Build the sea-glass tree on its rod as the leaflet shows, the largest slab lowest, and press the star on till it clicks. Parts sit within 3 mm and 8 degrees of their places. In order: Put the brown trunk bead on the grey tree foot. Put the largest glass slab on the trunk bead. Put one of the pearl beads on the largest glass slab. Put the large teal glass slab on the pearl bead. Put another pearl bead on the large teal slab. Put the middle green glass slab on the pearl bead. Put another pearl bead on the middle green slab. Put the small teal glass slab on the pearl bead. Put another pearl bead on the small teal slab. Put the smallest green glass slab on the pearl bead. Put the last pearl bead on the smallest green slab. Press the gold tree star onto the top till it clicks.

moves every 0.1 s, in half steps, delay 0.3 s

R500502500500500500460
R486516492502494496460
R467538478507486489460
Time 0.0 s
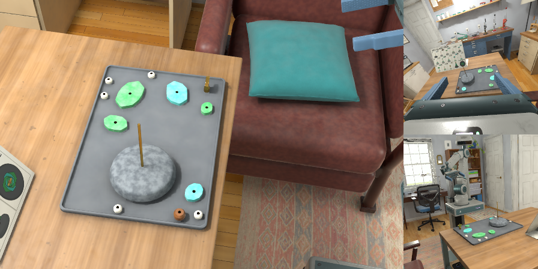C553 R564635410404529500505518598110e647580337

R448556470511480482462
R440566463514476480500
R436570460515474478500
R435572459515474478500
R437572458513474479500
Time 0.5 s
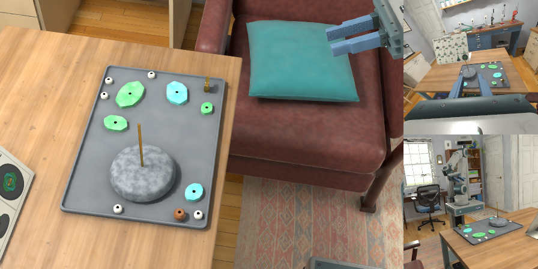C553 R555646404409540489493510599032e645578345

R437572458513474479500
R438570459515476478500
R438570459515476478500
R437572458515474478500
R437572458515474478500
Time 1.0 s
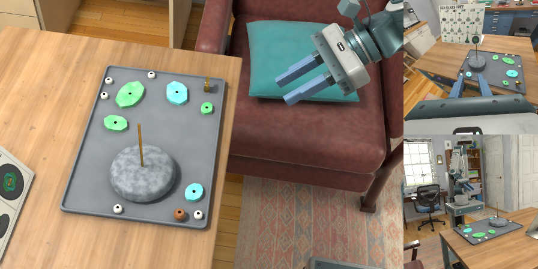C553 R538664393423559476470501596032e635576363

R438572459515474478500
R438570459513474479500
R438572459513476479500
R438572459516476479500
R440572458516474479500
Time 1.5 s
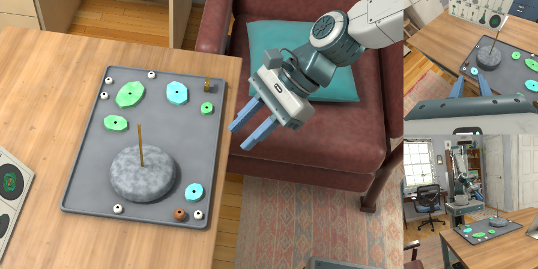C553 R521683382445577468448497585032e616580382

R438570459515474478500
R446564466514478480500
R459550473512482484500
R476530482507488492500
R489514493
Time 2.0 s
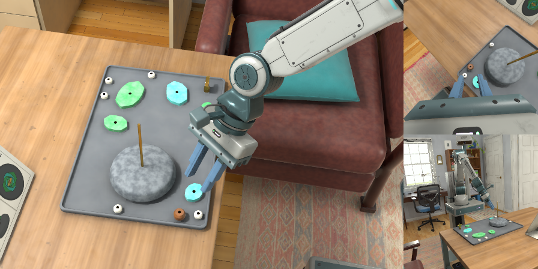C553 R504701371468590469429499571032e590592384

hold
hold
R499506498
R494524490
R488544479
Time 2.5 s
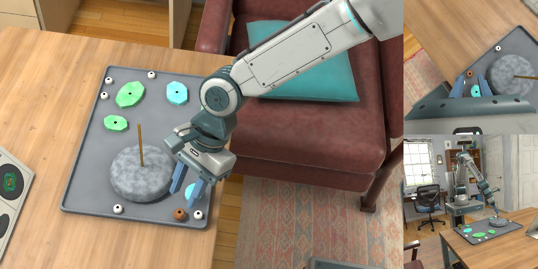C553 R501704369473592470426500567032e584595383

R489548481
R495540491
R499522498
R500510500
hold
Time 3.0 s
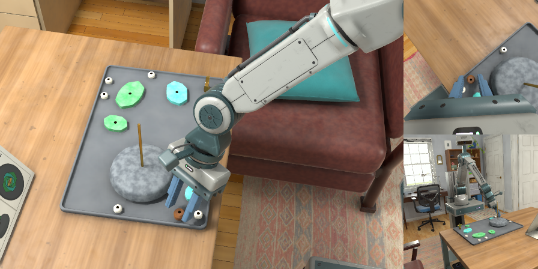C553 R499714365473592470426500567032e578599383

hold
hold
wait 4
R500502500500500500468
hold
hold
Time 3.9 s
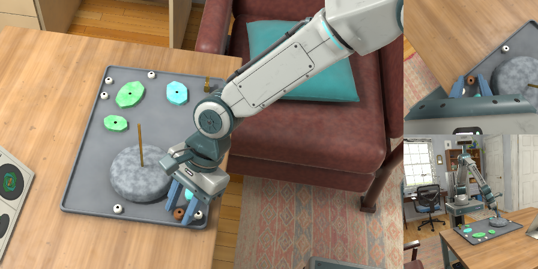C553 R499714365473592470426500567032e578600383

hold
R499486503
R497458506e523480496
R493432516e532474496
R486420528
R480416537
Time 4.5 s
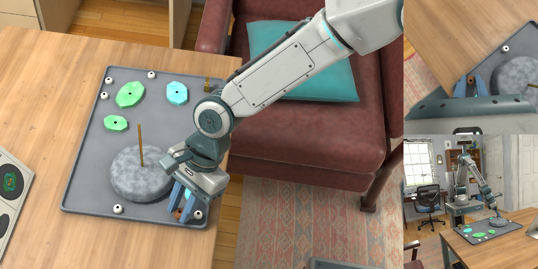C553 R499710366473592470426500567021e580598383

R479416540
R480418541
R478418542
R475426549
R469436559
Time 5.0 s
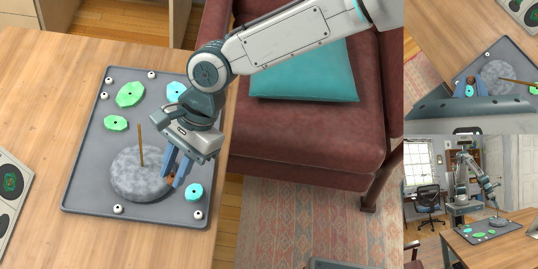C553 R494687375473592470426500567021e586593382

R467454560
R471472551
R482486533
R493496516
hold
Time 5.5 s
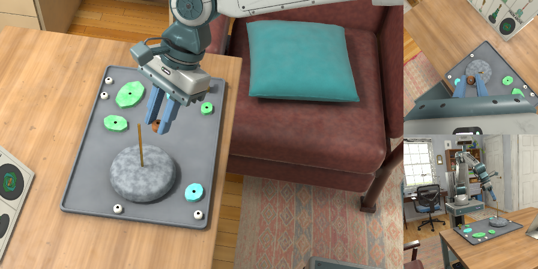C553 R487672388473592470426500567021e584596386

hold
hold
hold
R488504491
R475506484
R471508482
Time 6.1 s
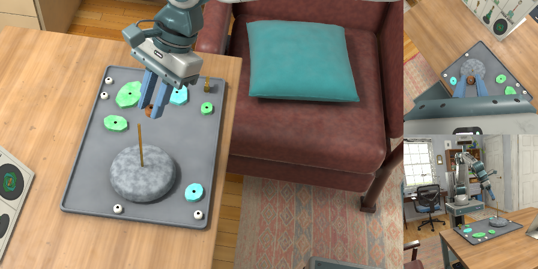C553 R485671391473592470426500567021e583597387

R479506487
R491508492
R496512498
R500516500
R500522500
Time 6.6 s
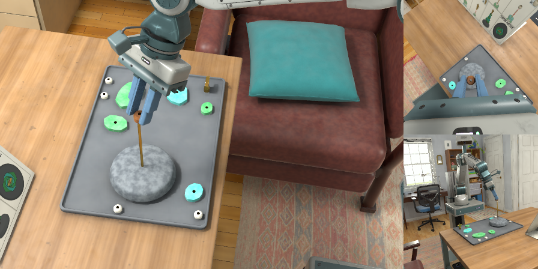C553 R480672388473592470426500567021e579600386

R500540500
R500556500
R500566500
R500566500
R500566500e486518512
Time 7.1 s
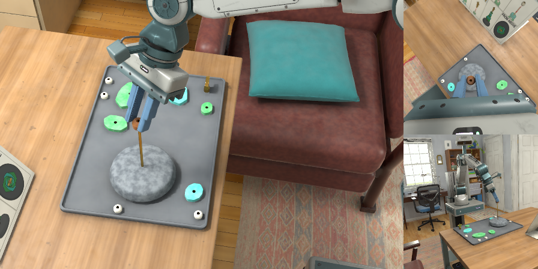C553 R480679387473592470426500567021e577602387

R500568500e486520515
R500568500e484520512
R500564500e484518509
R501550502e488514507
R501536502e491510505
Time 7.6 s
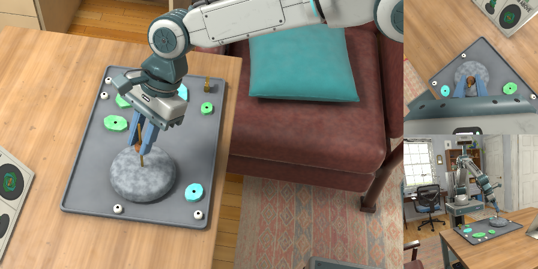C553 R480696387473592470426500567020e573607390

R500520500e497506502
Re500502500
hold
hold
R500502500502500499511
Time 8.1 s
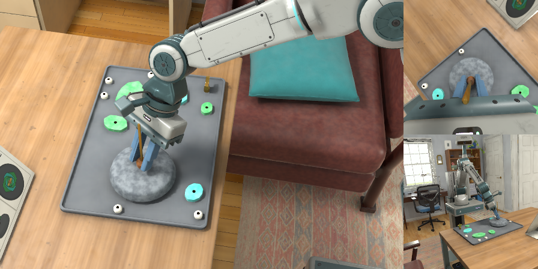C553 R480706387473592470426500567021e571610391

hold
R500502500500500500500
hold
R504498502
R516474516
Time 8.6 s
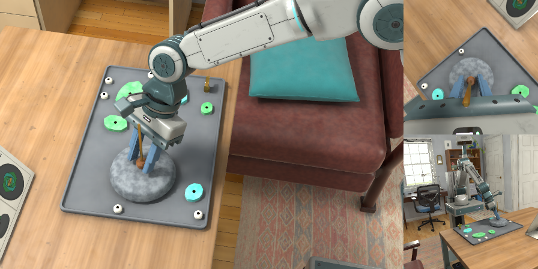C553 R480706387473592471426500567031e570610391

R528452537
R521454566498502501500
R504474585497502502500
R482500598495502503500
R469518600496502505534
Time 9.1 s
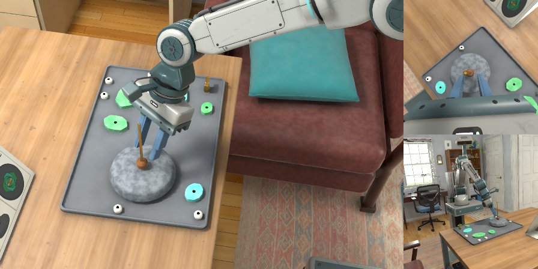C553 R484698395473592471426499567031e575606393

R465528600496504505500
R464526599494504506500
R464526599494504506500
R465526596496504505500
R470522581496504505500
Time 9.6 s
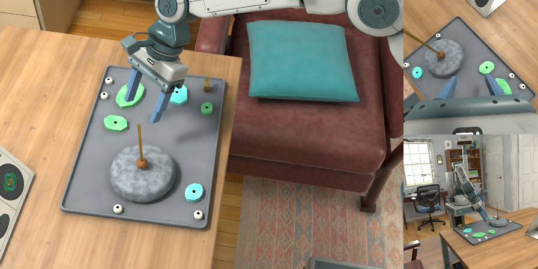C553 R476701421468589467428500569065e570620407

R479516560
R489510534499502503500
hold
hold
hold
